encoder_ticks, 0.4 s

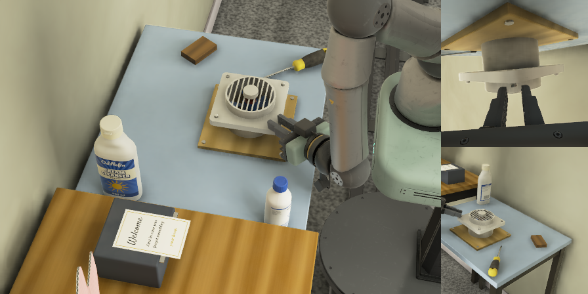R joints -46 45 14 141 -84 84 6, 356 115 830, 72 -64 -26, 66 75 0, 18. Torso joints 451. Camera 279 1111 1932, 13 -63 -77, -98 -20 0
1528,2555,2202,3649,1095,2999,2112,18,451

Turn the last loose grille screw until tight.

1700,2353,2278,3664,1174,2725,1895,18,451
